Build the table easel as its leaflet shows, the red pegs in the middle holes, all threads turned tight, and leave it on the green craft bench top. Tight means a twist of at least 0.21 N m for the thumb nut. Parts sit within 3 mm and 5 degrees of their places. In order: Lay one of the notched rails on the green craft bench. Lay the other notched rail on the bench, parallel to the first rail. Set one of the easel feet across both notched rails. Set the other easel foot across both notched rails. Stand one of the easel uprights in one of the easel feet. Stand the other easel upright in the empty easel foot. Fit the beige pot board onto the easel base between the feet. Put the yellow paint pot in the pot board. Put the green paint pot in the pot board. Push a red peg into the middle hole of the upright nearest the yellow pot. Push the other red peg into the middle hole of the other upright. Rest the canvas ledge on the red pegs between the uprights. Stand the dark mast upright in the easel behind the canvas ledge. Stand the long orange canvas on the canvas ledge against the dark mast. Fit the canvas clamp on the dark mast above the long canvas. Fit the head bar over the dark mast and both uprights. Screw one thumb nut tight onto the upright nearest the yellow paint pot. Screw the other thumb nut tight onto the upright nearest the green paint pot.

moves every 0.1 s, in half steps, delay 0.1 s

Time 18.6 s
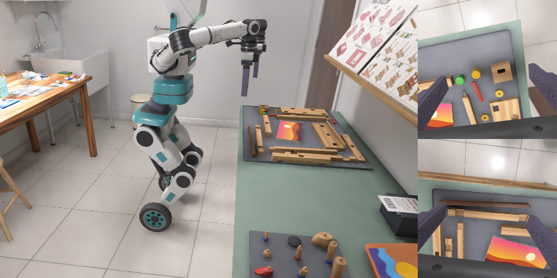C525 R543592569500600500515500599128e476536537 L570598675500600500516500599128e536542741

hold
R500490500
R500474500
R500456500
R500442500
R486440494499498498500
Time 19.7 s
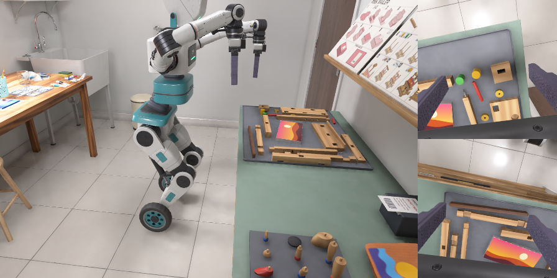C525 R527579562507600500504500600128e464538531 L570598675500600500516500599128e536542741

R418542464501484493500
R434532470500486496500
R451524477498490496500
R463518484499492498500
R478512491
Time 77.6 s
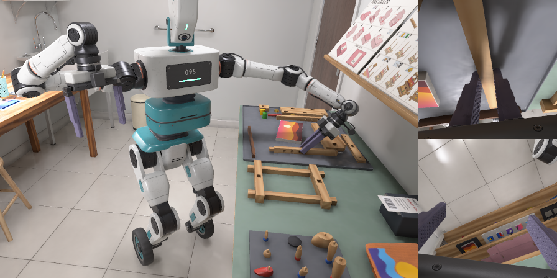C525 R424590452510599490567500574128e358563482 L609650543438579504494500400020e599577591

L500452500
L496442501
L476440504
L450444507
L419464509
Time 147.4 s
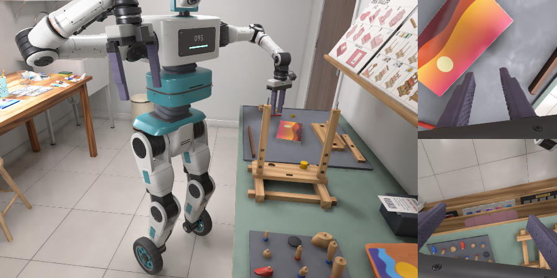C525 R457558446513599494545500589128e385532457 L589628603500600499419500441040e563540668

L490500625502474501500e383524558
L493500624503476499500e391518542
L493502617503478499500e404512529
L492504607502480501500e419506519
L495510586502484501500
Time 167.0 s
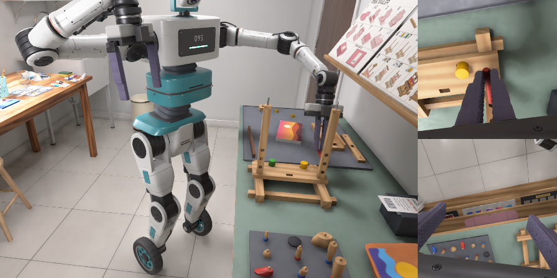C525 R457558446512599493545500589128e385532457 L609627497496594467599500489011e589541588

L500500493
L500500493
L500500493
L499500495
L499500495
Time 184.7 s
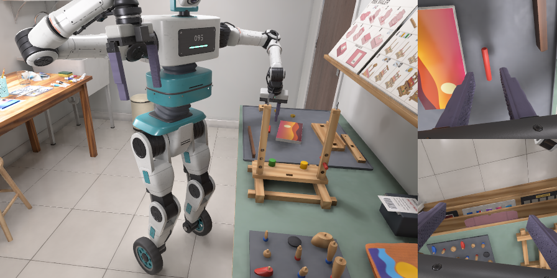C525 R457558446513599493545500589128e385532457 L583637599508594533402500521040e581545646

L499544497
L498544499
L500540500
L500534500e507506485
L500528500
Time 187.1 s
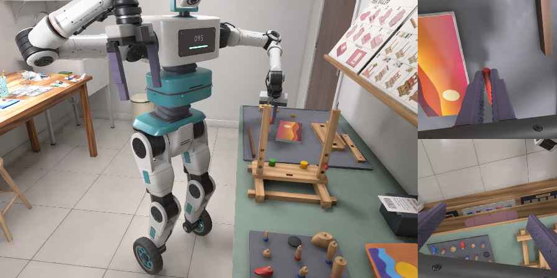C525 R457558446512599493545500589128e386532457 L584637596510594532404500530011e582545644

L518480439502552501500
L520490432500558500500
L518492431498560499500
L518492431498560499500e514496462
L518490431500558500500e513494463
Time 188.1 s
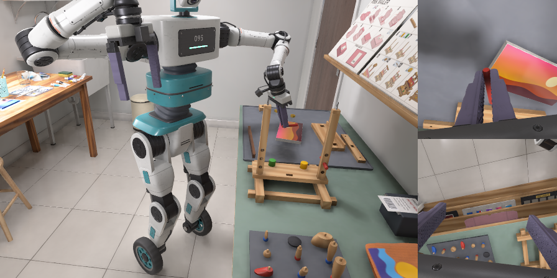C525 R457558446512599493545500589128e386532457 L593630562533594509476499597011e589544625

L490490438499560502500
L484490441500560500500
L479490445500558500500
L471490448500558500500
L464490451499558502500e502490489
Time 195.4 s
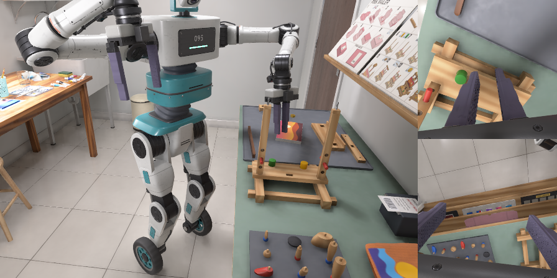C525 R457558446513599493545500589128e386532457 L577617516507599487585501552026e590533596

L565488539514444511500
L563490538512444512500
L562490537511444513500
L559490538509446512500
L553488532506450513500
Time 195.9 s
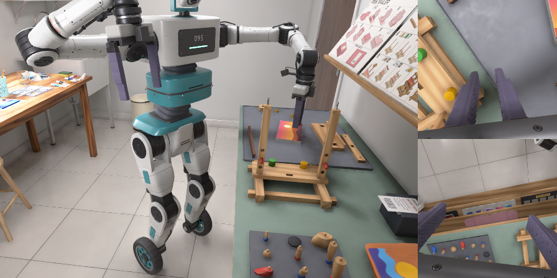C525 R457558446513599493545500589128e386532457 L595613527498600500546501589026e591533600

L546490528504458512500
L539494521504466509500
L528496515503474507500
L522496511501482505500
L512496507501488503500e500496504
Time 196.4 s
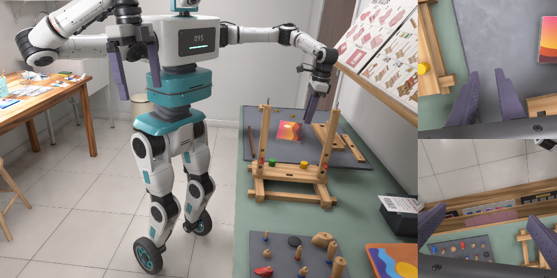C525 R457558446513599493545500589128e386532457 L605611533488599501513500599026e591534603

Le500494500
L500500500
hold
hold
R500502500 L500502500
R500512500e500514500 L500512500e500510500
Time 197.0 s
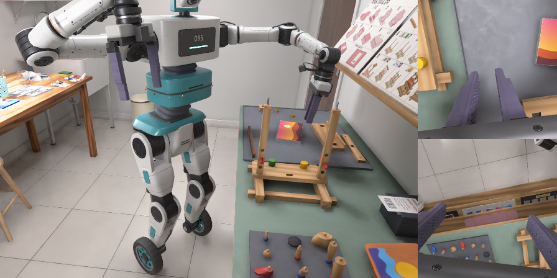C525 R457558446512599493545500589128e386532457 L607611534487599501509500600026e591533603

R500526500e501528498 L500526500e500526500
R500538500e501538498 L500538500e500540500
R500548500e499544502 L500548500e500544500
R500554500e496548502 L500554500e500546500
R500546500e499544502 L501546498e500542500
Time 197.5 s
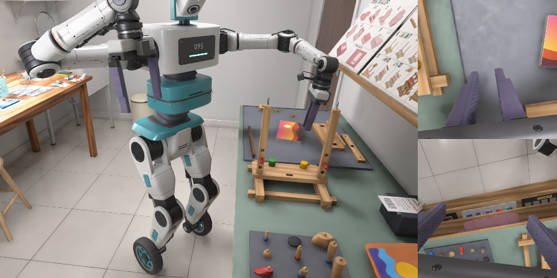C525 R457568446512599493545500589128e385540457 L606621534488599501510500600026e591541603

R500540500e500540500 L500540500e500540500
R500538500e500538500 L500538500e500540500
R500538500e500538500 L500538500e500538500
R500538500e500540500 L500538500e500538500
R500540500e500542500 L500540500e500542500
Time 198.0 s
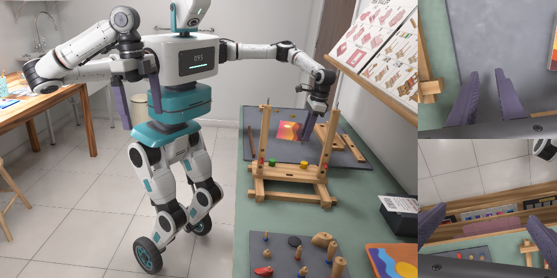C525 R457580446513599493545500589128e385551457 L607633534488599501510500600026e591553603

R500540500e500542500 L500540500e500542500
R500542500e500542500 L500542500e500542500
R500542500e500542500 L500542500e500542500
R500534500e503538499 L500536500e499540502
R500522500e504528498 L500522500e499530502
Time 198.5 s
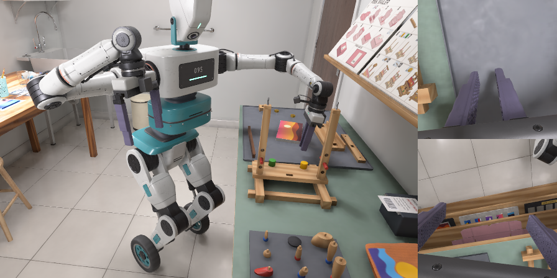C525 R457592446512599493545500589128e385565457 L607645534488599501510500600026e591567603

hold
L500500500
hold
hold
hold
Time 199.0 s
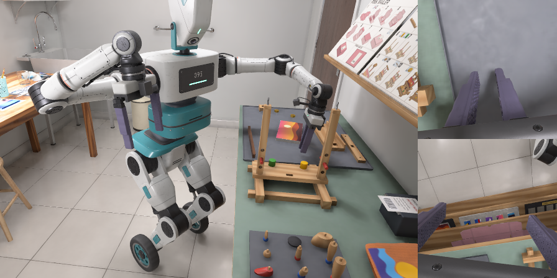C525 R457593446512599493545500589128e386567457 L607646534488599501510500600026e591568603

L501500510501492503518
L502496524500482507536
L502494539499470509500
L503492549498460511540
L507490558498452515540
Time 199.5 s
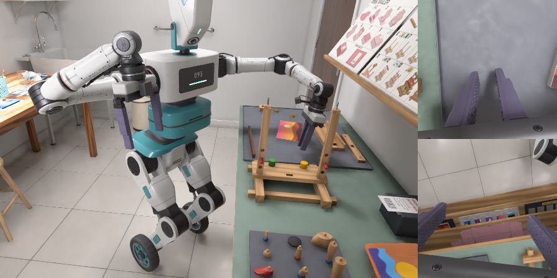C525 R457593446512599493545500589128e386567457 L607645540482598498492500600036e591568609

L508488565497448517540
L507488567494446517533
L508488565492444516527
L508488565492444514500
L510488564492446514500
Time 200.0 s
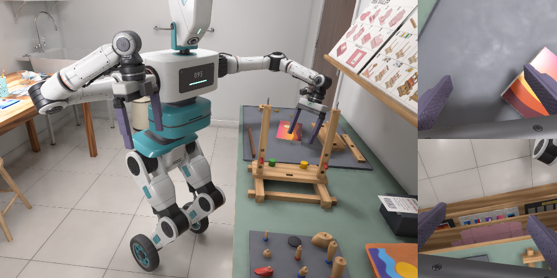C525 R457593446513599494545500589128e386567457 L609641558473594481444500583113e588570631

L513486564487446513500
L513486564486446512500
L515488565487446511500
L518488564486446508500
L527488563485446505500
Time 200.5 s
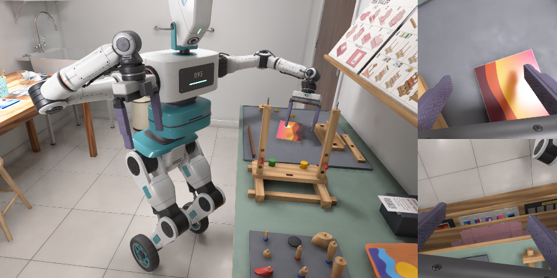C525 R457593446513599494545500589128e386567457 L613637578481587454407500538113e571573660

L545488557485448505500
L578492537489462503500
L607498515495480501500
L611504497497492501500
L601504491e564492424
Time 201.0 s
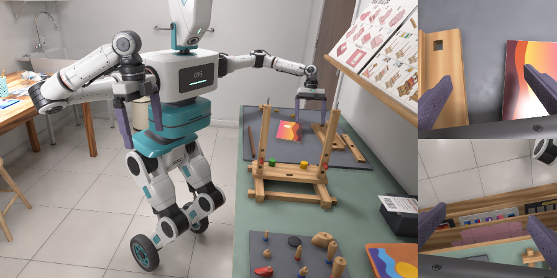C525 R457593446512599493545500589128e386567457 L636636586495582442400499508113e573573658

Re497498501 L583504489e554490425
L566504491
L551502493
L534502495
L516502496
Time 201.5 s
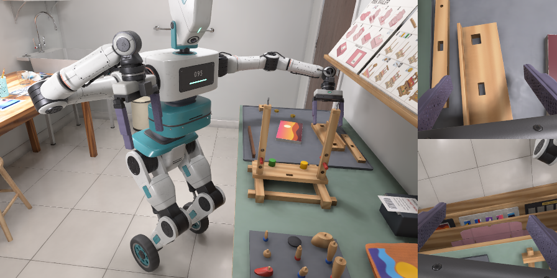C525 R457593446513599493545500589128e385567457 L652636584495582442400499508113e583572643

L505500499
hold
hold
L502520501
L501538503
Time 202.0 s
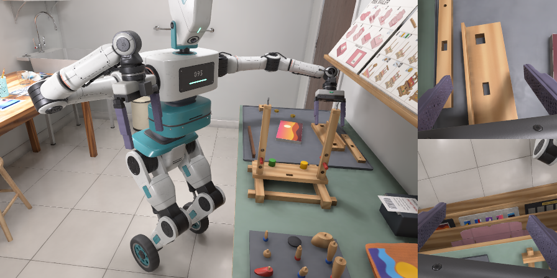C525 R457593446513599493545500589128e385566457 L653638584495582443400500508113e584573640

L501544503
L499542502500498500500
L500540500
L500534500
L502528501
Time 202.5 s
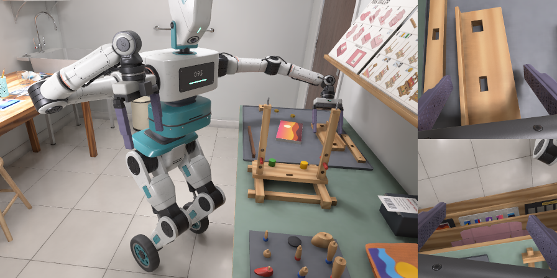C525 R457593446513599493545500589128e385566457 L653648584495582443400500507113e585576639

L500520500
hold
L500502500
L500500500500500500460
L500500500500500500460
L500500500500500500460
hold
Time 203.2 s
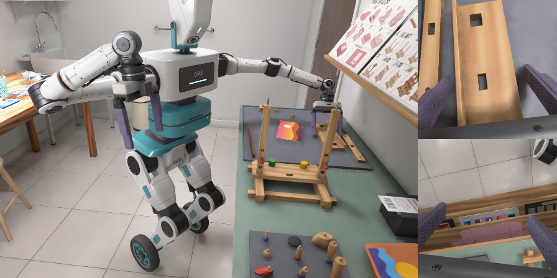C525 R457593446512599493545500589128e385566457 L653652584496582443400500507113e585578638

L501500503500500500460
L500500500500500500460
L500500500500500500490
L500500500500500500490
L500500500500500500490
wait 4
L500486500
L500468500
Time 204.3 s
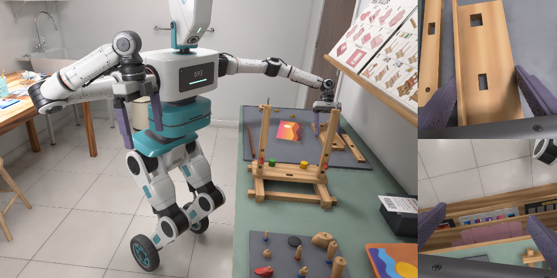C525 R457593446512599493545500589128e385566457 L653652584496582443400500507085e585578638

L501450498
L498442496500498500500
L484448484500484500500
L469460470500470500500
L459478459498460499500
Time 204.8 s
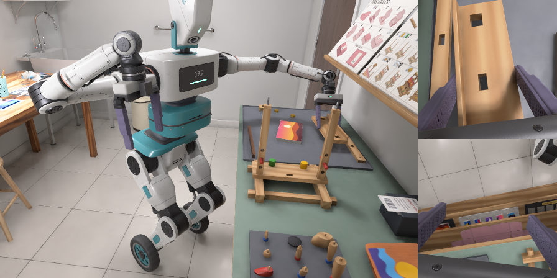C525 R457593446512599493545500589128e385566457 L652640583499582443400500502085e582573644

L452496452497454501500
L445504448498452503500
L445502448498454503500
L448504450499454502500
L449506453499454502500
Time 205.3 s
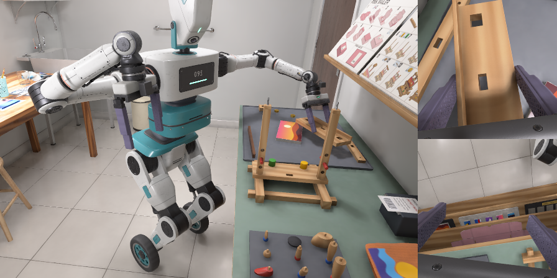C525 R457593446512599493545500589128e385566457 L640639570523582448409500459085e572572659

L449506453499456502500
L449504453499454502500
L447504452499452502500
Re500502500 L445504451499450502500e547490433
L444506450497446501500e554486406
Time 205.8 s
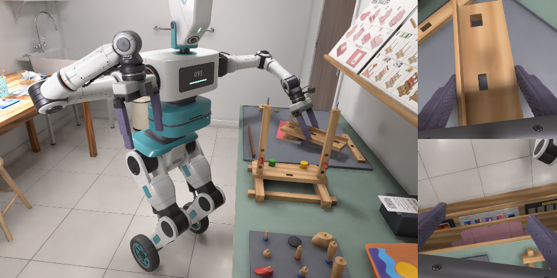C525 R457593446512599493545500589128e385566457 L625641557543582464436500424085e577573653

L444502453498446499500
L444504457500450500500
L453504462497458501500
L462506470499466502500
L473510479500476500500
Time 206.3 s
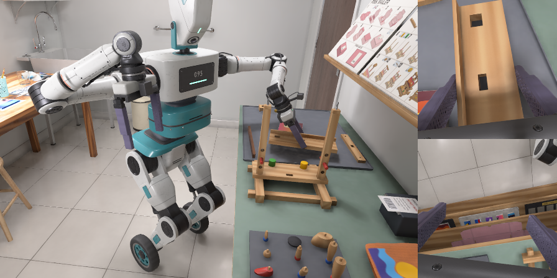C525 R457593445512599493545500589128e386567457 L610642545556582487478500402085e589571625

L482516487500486500500
L491514495500492500500
L497504498
Le502494497
hold
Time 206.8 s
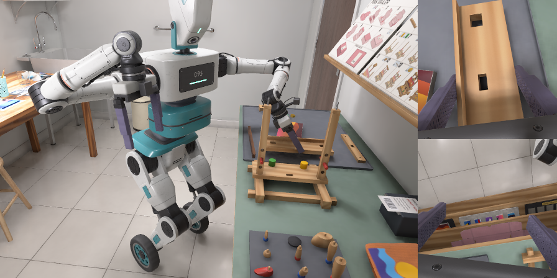C525 R457593446512599493545500589128e386567457 L606645541557582495492500400085e591573614

hold
L500500500
L502518501
L502536501501498498500
L500532500
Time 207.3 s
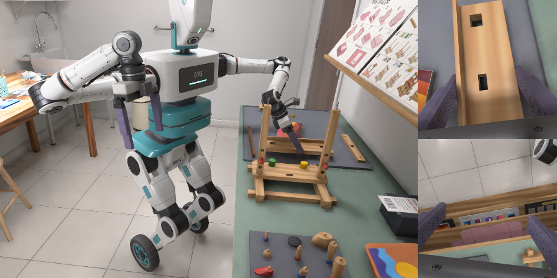C525 R457593446512599493545500589128e386567457 L606647541557582495492500400085e591573614

L499518502
L499506502
hold
hold
L500504500502500501514
hold
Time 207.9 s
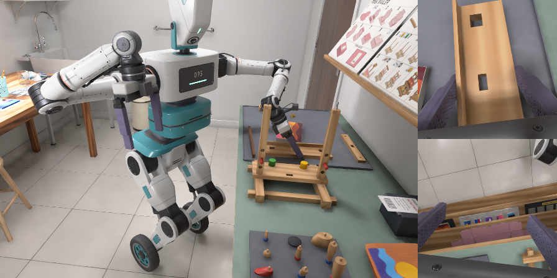C525 R457593446513599493545500589128e386567457 L606652542558582496492500400085e591576613

hold
hold
hold
hold
L500490500
L500476500
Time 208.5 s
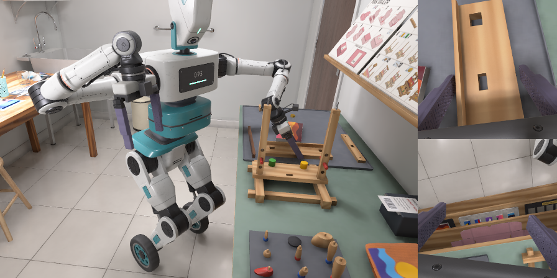C525 R457593446512599493545500589128e386567457 L606652542557582496492501400099e591576612

L500458500500502500500
Re501500498 L500444500499506502500e499470518
L499448497501518503500e497468528
L499468495501536505500
L500484493501548505500
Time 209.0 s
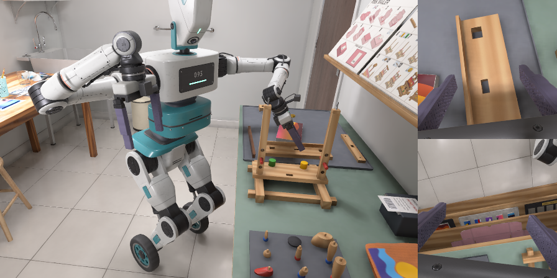C525 R457593446512599493545500589128e386567457 L606640541555583490482501402099e590569620

L498492492501556505500
L496494491503560507500
L495494492505562508500
L496494495505562508500
L496494495504560505500
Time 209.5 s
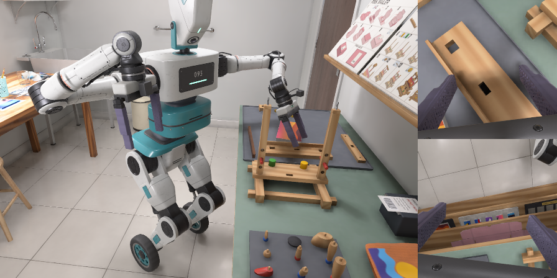C525 R457593446513599494545500589128e386567457 L605638539540586469437500422099e587569634

L494494494505560503503
L495496497507562504500
L496496500508562502505
L493494500508562502500e501490494
L493494500509562501507
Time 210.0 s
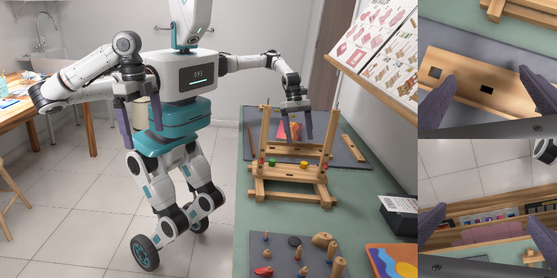C525 R457593446512599493545500589128e386567457 L604636538511590458403500475102e584568640

L495494501507562500500
L495496501507562500500
L496494502508562498500
L495496504508562498504
L497496505507562497500
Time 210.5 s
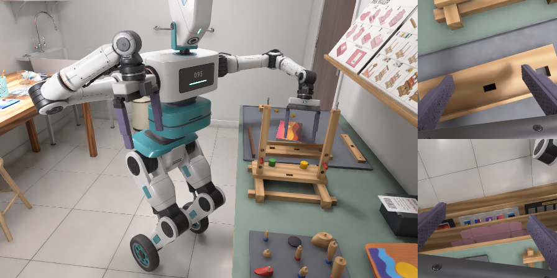C525 R457593446512599493545500589128e386567457 L603635539490593464404500528106e586568634

L500494504506560494500
L500494504506560494500
L499496506506562494503e510490457
L501494505507562492500
L501494505505560491500
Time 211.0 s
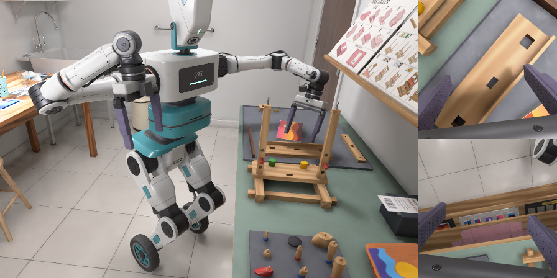C525 R457593446512599493545500589128e386567457 L602633540476595480436500577113e590567623

L501496505502560492500
L504494505502558492500
L505494503502556492500
L503500502501548494500
L502512504500538496500
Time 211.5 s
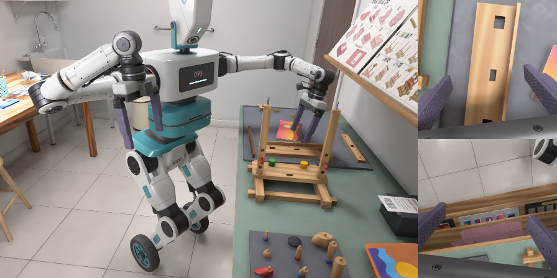C525 R457593446512599493545500589128e385567457 L603632541477597497487500599113e591565613

L501522503500526496500
L500528500501512498500
L500524500
hold
L500502500
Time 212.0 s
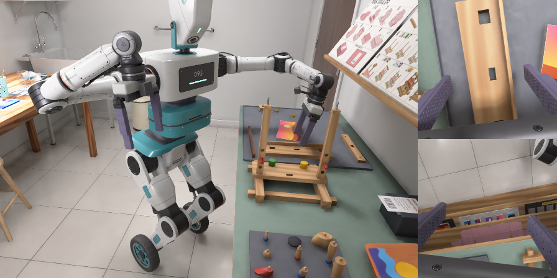C525 R457593446512599493545500589128e385567457 L603637542479598502508500600113e591567611

hold
hold
L500518500e499500502
L500538500e499506502
L500544500
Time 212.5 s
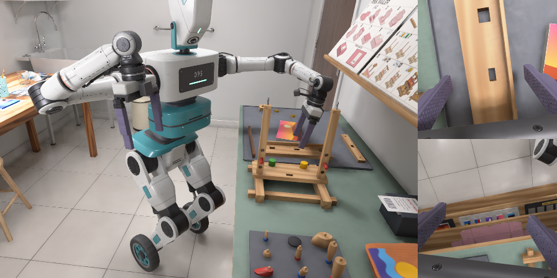C525 R457593446512599494545500589128e386567457 L603641542479598502508500600113e591568611

L500542500
L500540500
L500536500
L500528500
L500520500
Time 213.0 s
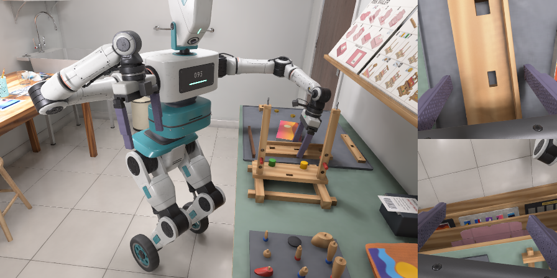C525 R457593446512599493545500589128e386567457 L603651542479598502508500600113e591572610

L500510500
hold
hold
L500500500498500499460
L500500500498500499460
L500500500500500500460
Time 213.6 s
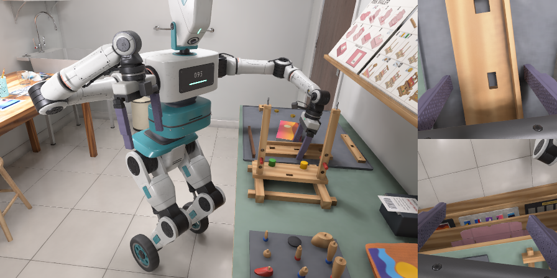C525 R457593446512599493545500589128e386567457 L603653542479598501508500600113e591573610

L500500500500500500460
L500500500500500500460
L500500500500500500490
L500500500500500500490
L500500500500500500490
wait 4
L500484500
